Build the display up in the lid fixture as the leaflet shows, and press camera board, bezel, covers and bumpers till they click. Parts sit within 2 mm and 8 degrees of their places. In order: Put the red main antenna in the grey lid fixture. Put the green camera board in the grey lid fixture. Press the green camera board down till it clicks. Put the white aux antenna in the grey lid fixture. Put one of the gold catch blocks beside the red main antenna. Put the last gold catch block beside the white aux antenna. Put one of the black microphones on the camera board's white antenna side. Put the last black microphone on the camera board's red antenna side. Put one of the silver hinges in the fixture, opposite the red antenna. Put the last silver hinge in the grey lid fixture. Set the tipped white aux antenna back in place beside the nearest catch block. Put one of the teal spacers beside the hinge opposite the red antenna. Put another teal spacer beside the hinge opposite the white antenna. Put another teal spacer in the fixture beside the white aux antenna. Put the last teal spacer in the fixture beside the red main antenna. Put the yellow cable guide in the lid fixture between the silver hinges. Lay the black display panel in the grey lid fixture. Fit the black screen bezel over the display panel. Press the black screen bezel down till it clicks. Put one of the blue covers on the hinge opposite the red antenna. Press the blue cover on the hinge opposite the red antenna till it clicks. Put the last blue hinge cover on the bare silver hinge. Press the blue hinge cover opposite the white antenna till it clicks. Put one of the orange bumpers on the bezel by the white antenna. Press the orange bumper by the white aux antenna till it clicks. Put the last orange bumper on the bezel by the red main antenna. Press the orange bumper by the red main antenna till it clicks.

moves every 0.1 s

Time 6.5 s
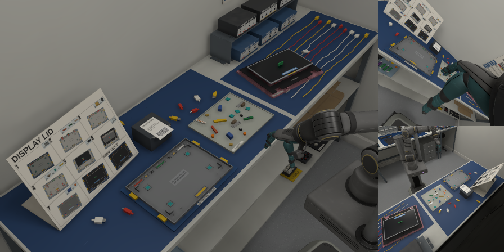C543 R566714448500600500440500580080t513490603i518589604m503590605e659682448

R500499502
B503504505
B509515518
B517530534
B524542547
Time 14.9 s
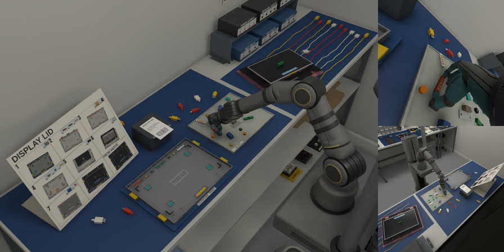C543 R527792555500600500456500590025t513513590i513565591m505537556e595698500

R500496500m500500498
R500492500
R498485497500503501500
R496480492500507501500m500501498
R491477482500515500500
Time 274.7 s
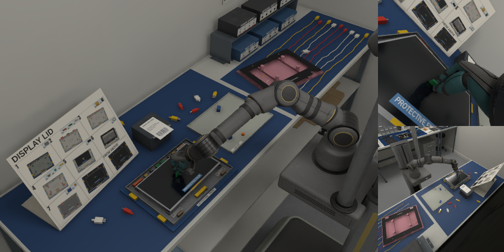C543 R491781490498600499420499560000t513532605i518544605m504544604e579710515

R501500500500502500500
R501501500501503500500
hold
hold
hold
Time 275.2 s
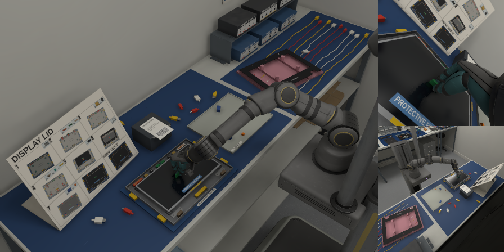C543 R491782489498600500422498562000t513532605i518544605m504544604e579711514

R501500501
R501503501500500499500
R501505501
R500505501
R500503501
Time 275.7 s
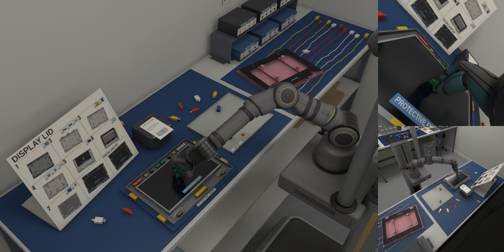C543 R492783489499600501422499562000t513532605i518544605m504544604e578712514

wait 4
R501500500t500507498i499496499m500498499
Rt500499500i500499500m500499500
Ri500501500m500501500
Rt500498500i500501500m500502500
Rt500498500i500502500m500503500
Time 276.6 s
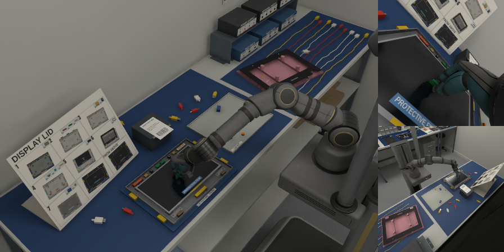C543 R491784489499600501422499562002t513530605i518545606m504545605e578712513

Rt500497500i500503500m500503500
Rt500494500i500509499m500507500
Rt500496499i500507499
Rt500497500
Rm499502501
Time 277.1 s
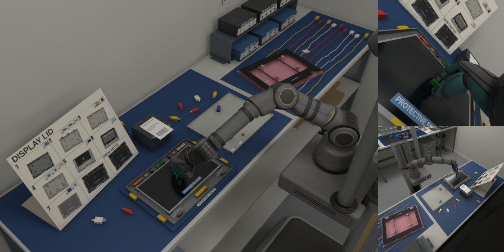C543 R492784489499600501422499562015t513525604i518553605m504552605e578712513

hold
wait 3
R500495501
R500488501
R500481501
R501478501
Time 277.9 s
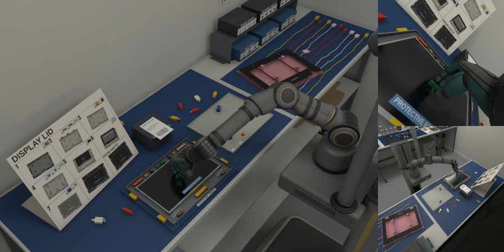C543 R491781489499600501422499562016t513524605i518553605m503553606e579711513

R501481501
R501488501
hold
hold
hold
hold
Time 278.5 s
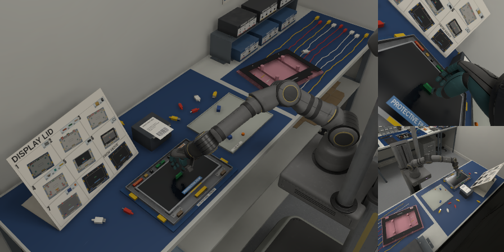C543 R491777489499600501422499562016t513524605i518553605m503553606e580709513

Rt500497501i499505502m500498498
Rt499486502i498517503m501488488
Rt499474500i496528500m501482472
Rt500470498i495529497m501487466
Rt501476497m501496472
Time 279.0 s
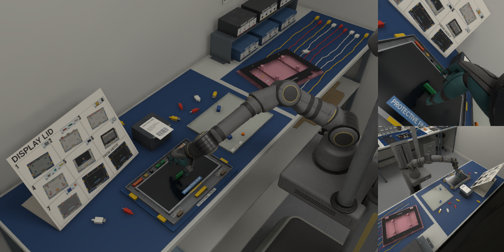C543 R491777489499600501422499562048t512498606i514583606m504536575e580709513

Ri498510497m501500484
Rm501500492
hold
hold
hold
R501498501t500502501i500498501
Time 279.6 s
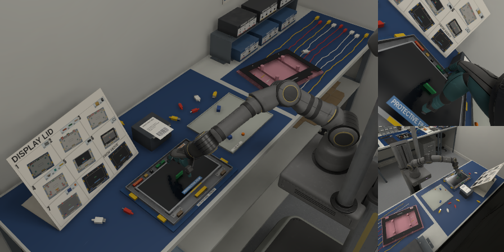C543 R491777489499600501422499562060t513489603i513589604m505536563e580709513

R501494501t500505502i500495502
R502489502t500508501i500492501
R506479508t500510498i500487493
R512471518t500511492i500488490
R523466532500501500500t500510493i500494495e527471522
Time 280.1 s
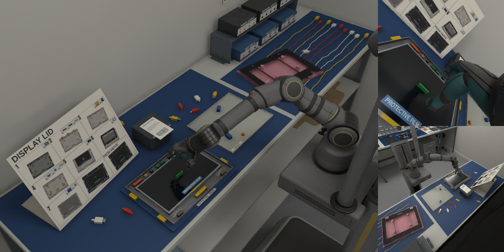C543 R494770492499600501422499562039t513503601i513573598m505536563e582706515

R531466542500502500500t500506499i500498501m500500498e535467526
R530474541t500499498i500500497m500500499
R524482532500502500500t499500497i500501499
R514491519t499502497i500498499
R506496509500501499500t500501495i500500497m500500501
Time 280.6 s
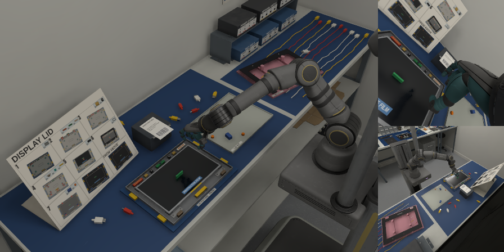C543 R503761506499600501423499564035t512507597i513572598m505536562e595695523

Rt500500501i500498499
Rt500498499i500501498
Rt500501500i500501500
Rt500504499i500497499m500500498
Rt500501500i500499500m499500500 B496500500
Rt500502500i500497499m500500499 B483500500
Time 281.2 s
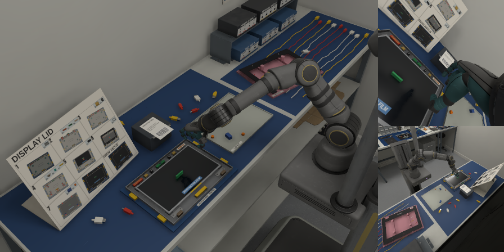C543 R503761506500600501423499564032t513508595i513570595m505536562e595695523

Rt500498498i500502499m500500501 B467500500
Rt500500499i500499500 B455500500
Rt500498498i500502499 B454501500
B463501500
B479500500
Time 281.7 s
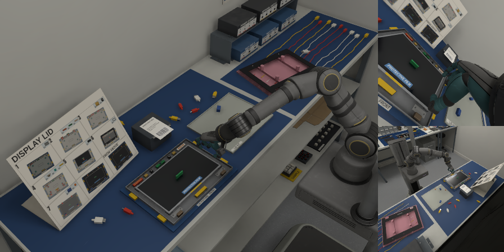C543 R518761493499600501423499564034t513507593i513571594m505536562e609695510

Ri500501500
hold
hold
hold
hold
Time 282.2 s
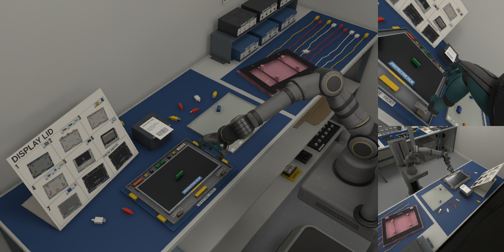C543 R519761492500600501423499564035t513506593i513572594m505536562e611695509

hold
R505500507
R510499514500501500500
R521499529500502500500
R530499542
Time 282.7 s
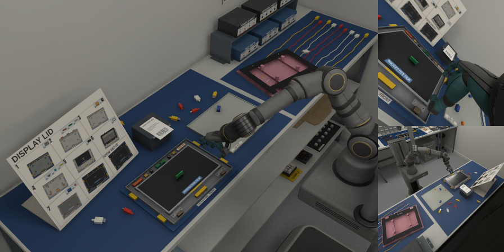C543 R522761496499600501424499565035t513506593i513572594m505536562e614693510

R539499554500503500500
R545499561500503500500e548476503
R548500564500504500500e548478497
R549500565500503499500
R549500565500503499500
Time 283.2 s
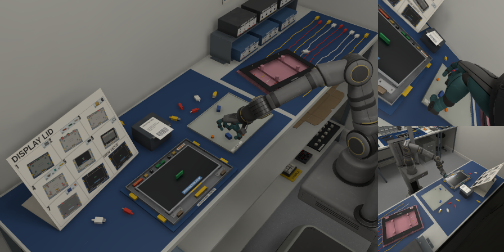C543 R539761520499600501426499568035t513506593i513572594m505536562e633683511

R548500566500503499500
R548500566500504500500
R548500566500504500500
R548499566500504500500
R548499566500503499500
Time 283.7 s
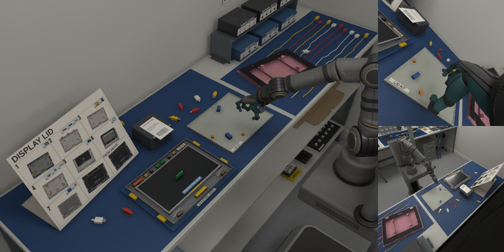C543 R559761547499600500430499571035t513506593i513572594m505536562e644679503

R548499567500503499500e514500508
R548500566500503499500e517502519
R549500566500503500500
R549500566500503500500
R549499566500503500500
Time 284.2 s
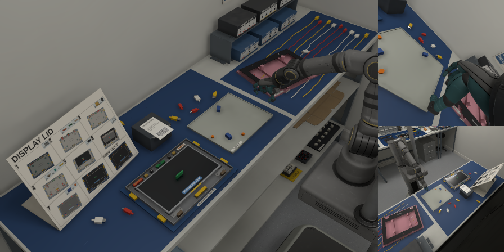C543 R578761574500600500433500574035t513506593i513572594m505536562e651680510

R548500565500503500500
R548500565500503500500
R548500565500503500500
R548501566501503500500e527525536
R549502566501504499500e525528536
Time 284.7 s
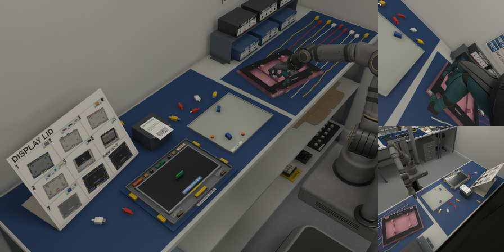C543 R598761602499600500436500577035t513506593i513572594m505536562e662687525

R548507565501504499500
R548513565500504499500
R547522564500503500500
R545529562500503500500
R540533554501503500500
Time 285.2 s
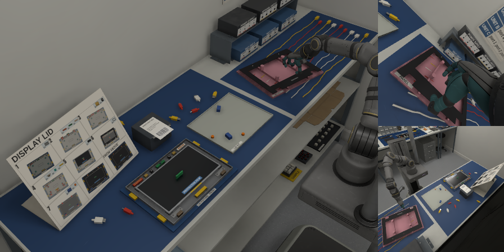C543 R617767629500600499440500580035t513506593i513572594m505536562e669703541

R532534544501503500500
R520533528
R511529516
R504523506
R501515502
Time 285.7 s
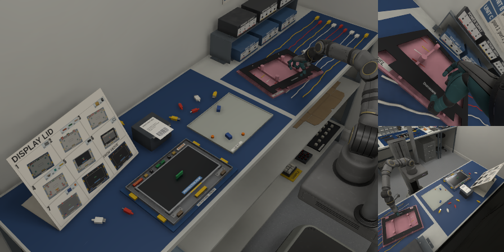C543 R626780641500600500442500581035t513506593i513572594m505536562e670716549

hold
R499503500
hold
hold
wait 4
R499500499
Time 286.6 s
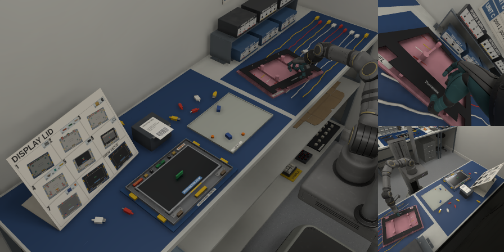C543 R626782641500600500442500581035t513506593i513572594m505536562e670716550

hold
hold
hold
R499504500
R499508500
R499514500
